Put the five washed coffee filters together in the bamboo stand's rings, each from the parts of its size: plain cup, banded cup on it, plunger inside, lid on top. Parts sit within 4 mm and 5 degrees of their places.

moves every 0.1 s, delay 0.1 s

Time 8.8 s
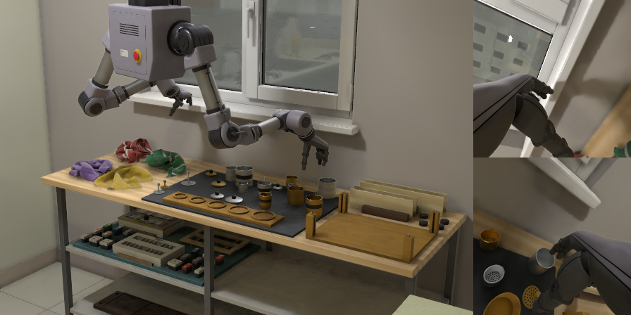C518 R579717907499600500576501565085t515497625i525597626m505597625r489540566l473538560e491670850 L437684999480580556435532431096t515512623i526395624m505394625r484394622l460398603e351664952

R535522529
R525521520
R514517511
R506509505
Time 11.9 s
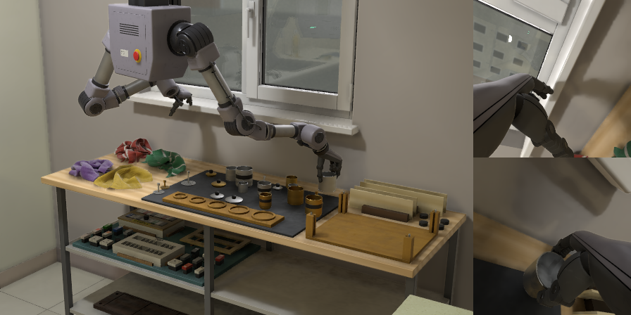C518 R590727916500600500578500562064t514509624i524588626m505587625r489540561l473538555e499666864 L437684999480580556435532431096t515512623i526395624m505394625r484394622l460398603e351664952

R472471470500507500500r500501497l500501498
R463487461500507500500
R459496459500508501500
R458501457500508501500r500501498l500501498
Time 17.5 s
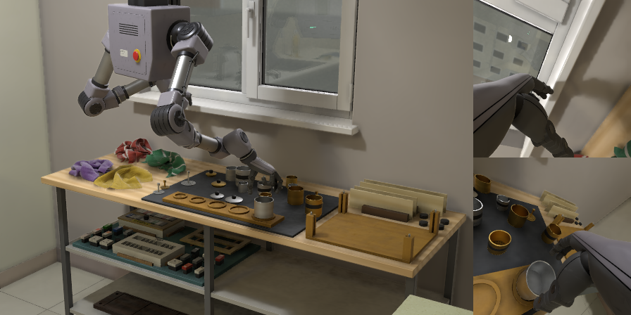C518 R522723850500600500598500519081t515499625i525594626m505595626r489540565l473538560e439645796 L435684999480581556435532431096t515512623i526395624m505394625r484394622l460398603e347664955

B486552500
R499500501 B484559500
B483561500
R500500499499500499500 B484559500
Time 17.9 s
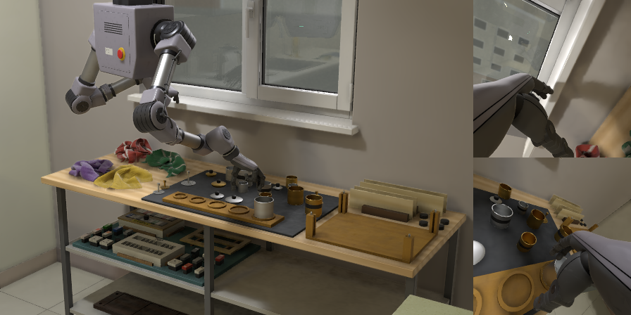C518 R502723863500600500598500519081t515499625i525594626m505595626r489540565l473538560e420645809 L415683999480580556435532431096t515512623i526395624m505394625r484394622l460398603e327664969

B485556500
R499501501500500500500 B487546500
B491534500
B495519500
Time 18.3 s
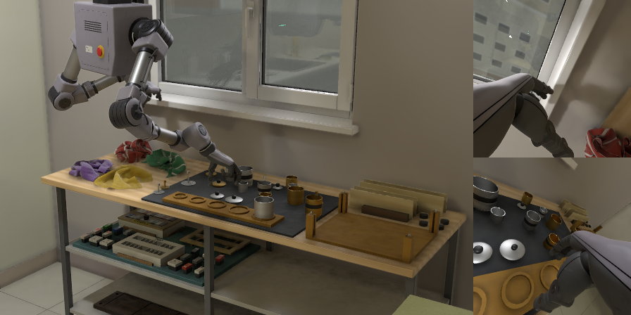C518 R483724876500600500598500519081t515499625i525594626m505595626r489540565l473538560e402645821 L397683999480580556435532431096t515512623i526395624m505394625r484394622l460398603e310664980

hold
hold
hold
hold
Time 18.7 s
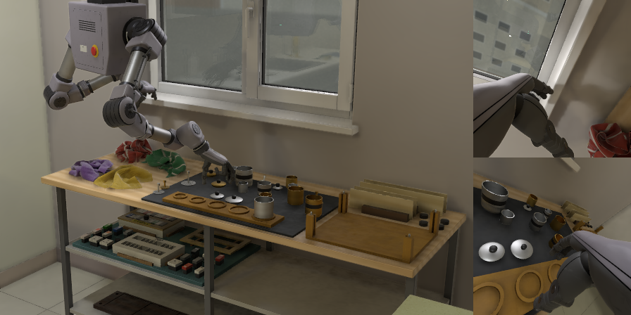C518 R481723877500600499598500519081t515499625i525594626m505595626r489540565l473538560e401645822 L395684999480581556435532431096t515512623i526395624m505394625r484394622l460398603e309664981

hold
hold
R504501508m500499500
R508502518500499500500t500504500i500497500m500496500
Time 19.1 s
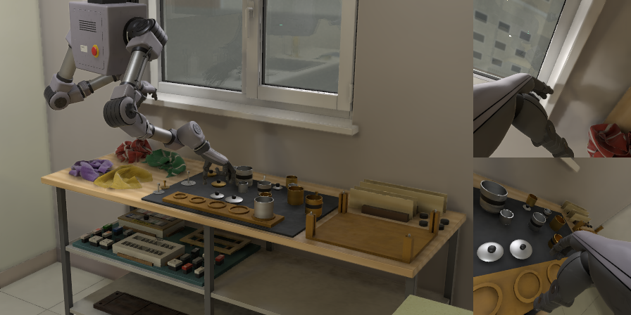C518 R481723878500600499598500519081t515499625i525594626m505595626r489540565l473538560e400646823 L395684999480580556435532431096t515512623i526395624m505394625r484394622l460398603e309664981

R514504531500498500500t500507500i499493500m500493500
R518505538500497500500t500510500i499490500m500490500
R520505543500496500500t500510500i499490500m500490500
R521506545500496500500t500505500i500499500m500497499
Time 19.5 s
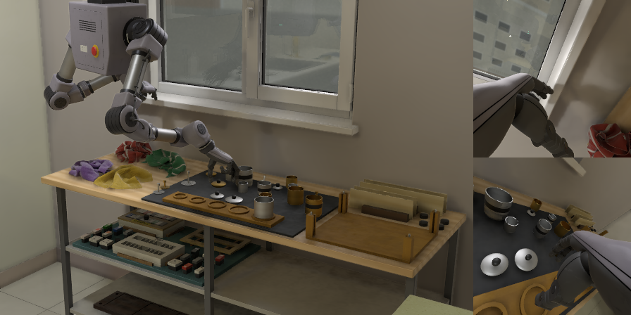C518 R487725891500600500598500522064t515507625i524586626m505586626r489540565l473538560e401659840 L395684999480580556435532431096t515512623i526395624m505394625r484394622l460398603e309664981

R521506547500496500500t500499500i500501500m500499500
R521506546500496500500t499500500i500498500m500498500
R521505545500496500500t500502500i500499500m500498500
R521506545501496500500t500512499i500495500m500495499r500500499l500500498
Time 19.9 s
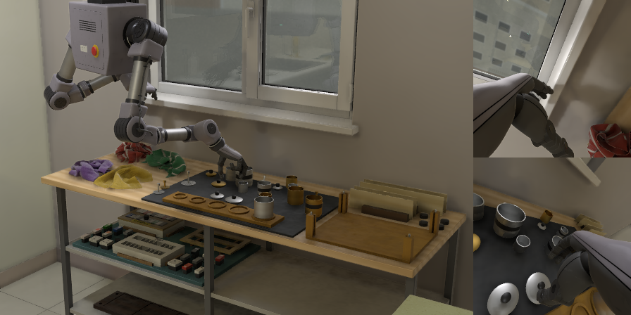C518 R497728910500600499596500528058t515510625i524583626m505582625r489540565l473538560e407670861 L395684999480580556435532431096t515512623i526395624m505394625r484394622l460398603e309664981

R520508543501496500500t500501500i500499500m500499500r500500501l500499500
R518510539500496500500t500503500i500497500m500498500
R514511529500497500500t500496500i500500499m500501500l500500501
R509511519m500501500
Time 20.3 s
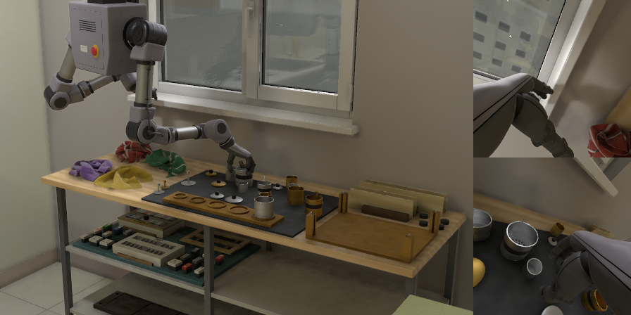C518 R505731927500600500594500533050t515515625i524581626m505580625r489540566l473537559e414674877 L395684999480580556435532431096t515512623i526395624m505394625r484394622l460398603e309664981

R503507507i500501500
hold
R500500500
hold
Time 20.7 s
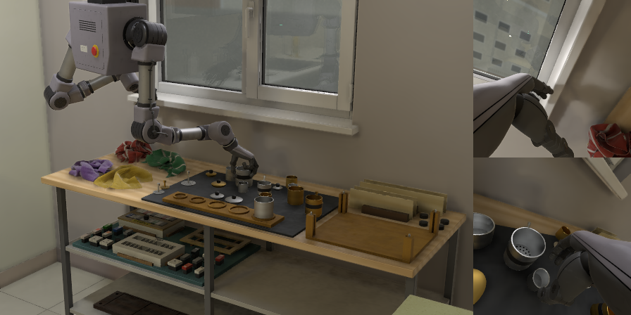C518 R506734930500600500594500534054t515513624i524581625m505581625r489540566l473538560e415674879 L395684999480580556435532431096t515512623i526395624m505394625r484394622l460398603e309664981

hold
R500500500500499500500
R500504500
R500510500
R500517500
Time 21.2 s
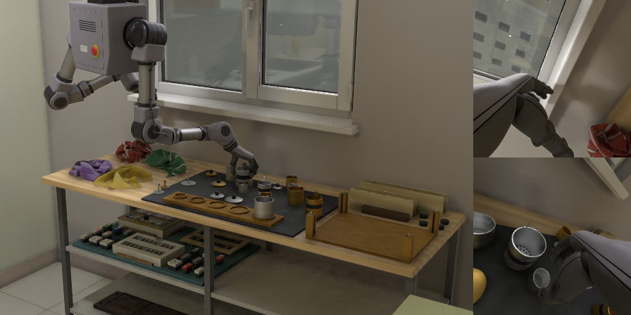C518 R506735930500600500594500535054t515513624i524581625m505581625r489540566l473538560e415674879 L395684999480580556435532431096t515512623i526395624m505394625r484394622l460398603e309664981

R500522500
R500522500
R500518500
R500511499
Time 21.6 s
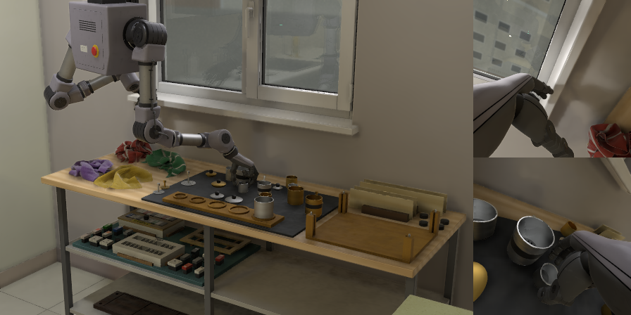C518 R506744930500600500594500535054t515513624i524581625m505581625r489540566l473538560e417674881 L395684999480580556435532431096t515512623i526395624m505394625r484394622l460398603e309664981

R500505499
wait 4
Rt500502500i500498500m500499500
Rt500506500i500495500m500495500
Rt500509500i499492500m500492500
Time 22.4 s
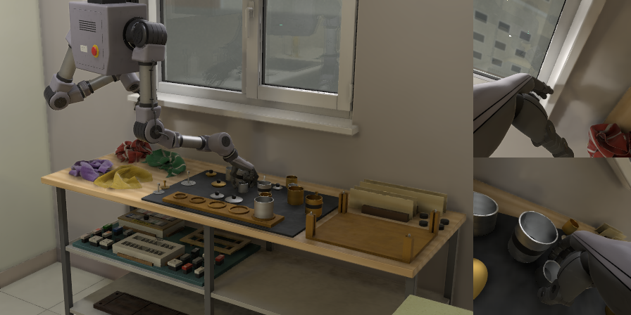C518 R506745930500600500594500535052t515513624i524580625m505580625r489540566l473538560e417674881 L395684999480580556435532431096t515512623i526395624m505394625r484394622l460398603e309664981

Rt500511500i499490500m500490500
Rt500501500i500499500m500499500
Rt500505499i500497499m500498499r500500499l500500499
Rt501514497i499493498m500495498r500500497l500500497
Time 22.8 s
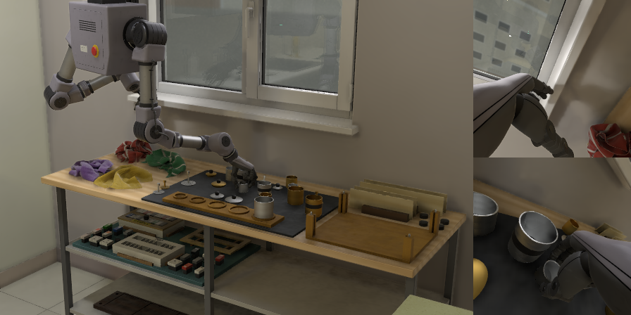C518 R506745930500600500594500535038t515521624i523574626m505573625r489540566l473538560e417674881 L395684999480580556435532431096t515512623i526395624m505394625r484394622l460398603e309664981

Rt502523494i499488497m500489497
R500498500i499488498r500500497l500500497
R498490500500498500500i499488498r500500497l500500498
R495481498500495500500m500490497l500500498
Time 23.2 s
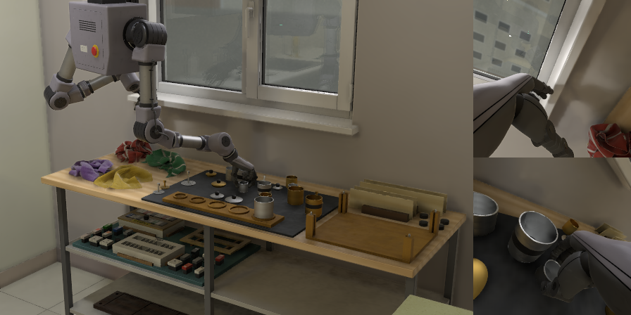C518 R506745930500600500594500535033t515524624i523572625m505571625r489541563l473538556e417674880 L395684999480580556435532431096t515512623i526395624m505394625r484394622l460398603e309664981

R484477492500490500500r500500497l500500498
R473478487500485500500l500501498
R464485483500482500500r500501497l500501498
R460491482500481500500
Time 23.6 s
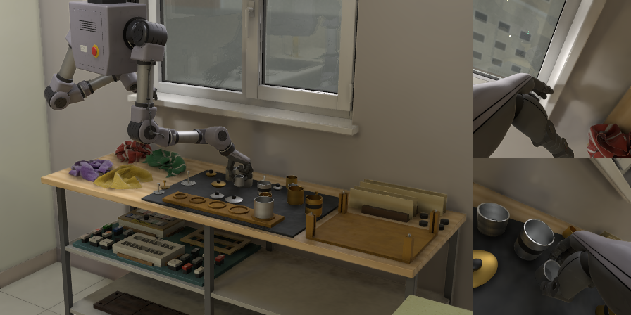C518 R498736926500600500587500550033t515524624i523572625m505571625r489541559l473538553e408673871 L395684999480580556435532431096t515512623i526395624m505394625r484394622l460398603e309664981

R460497482500481500500r500501497l500501498
R459499482500481500500
R459499481500481501500
R459499480500481501500
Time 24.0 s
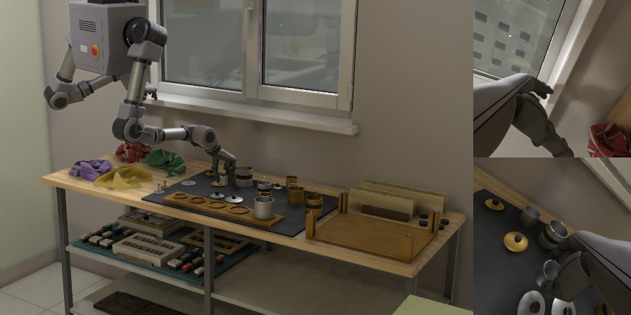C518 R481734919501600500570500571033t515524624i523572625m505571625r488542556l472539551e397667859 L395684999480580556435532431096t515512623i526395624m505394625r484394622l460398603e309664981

R459499480501481501500
R459500481501481501500
R459500481500481500500
R460500482500482500500
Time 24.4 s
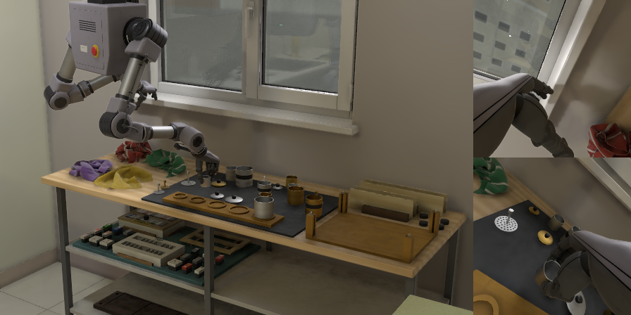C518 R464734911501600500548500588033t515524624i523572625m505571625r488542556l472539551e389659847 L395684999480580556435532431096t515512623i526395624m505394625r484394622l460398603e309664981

R459501482500482501500
R461504482500482501500
R469507485500485501500
R479510490500489501500
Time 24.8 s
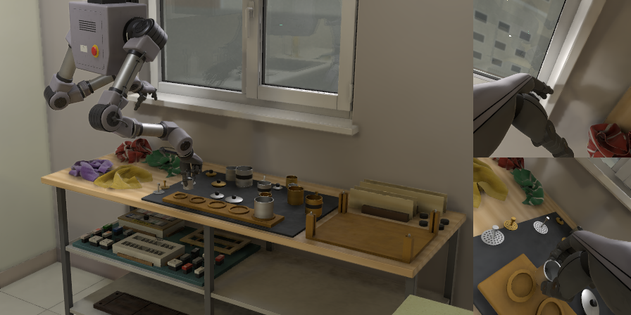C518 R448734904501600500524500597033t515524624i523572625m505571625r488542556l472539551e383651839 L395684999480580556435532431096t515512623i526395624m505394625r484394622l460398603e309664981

R490507496500494500500
hold
hold
R501500500500500501500
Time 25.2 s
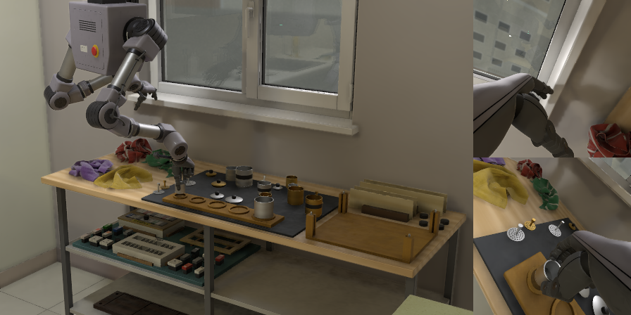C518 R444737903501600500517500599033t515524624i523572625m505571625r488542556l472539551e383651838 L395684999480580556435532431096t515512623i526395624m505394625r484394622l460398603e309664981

hold
hold
hold
hold
R500503499
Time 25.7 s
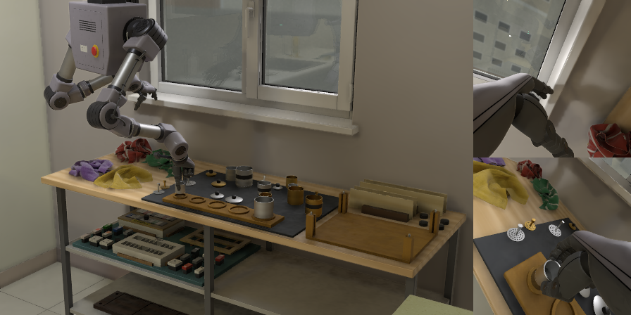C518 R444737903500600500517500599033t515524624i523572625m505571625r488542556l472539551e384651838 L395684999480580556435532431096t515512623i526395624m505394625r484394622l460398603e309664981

R499506498
R499508499
R500508500
R500508500
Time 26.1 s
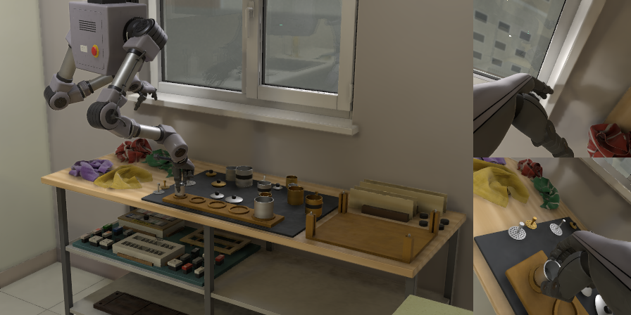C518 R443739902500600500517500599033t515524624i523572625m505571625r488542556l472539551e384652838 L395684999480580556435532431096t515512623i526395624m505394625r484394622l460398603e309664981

R500506500
R500504500
hold
R500500500
